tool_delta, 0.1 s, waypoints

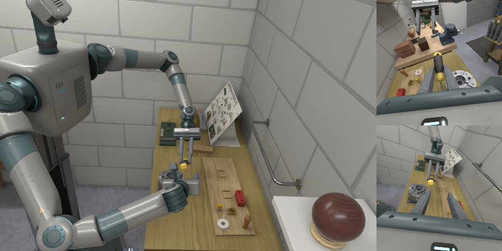R 68 776 824, 22 45 87, 97 -21 -14, 55. L 59 848 1000, -2 48 -88, -98 15 10, 30. Camera 1043, 5 54 84, 100 -8 0

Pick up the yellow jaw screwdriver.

R499500502499499500500 L542464546500506504490
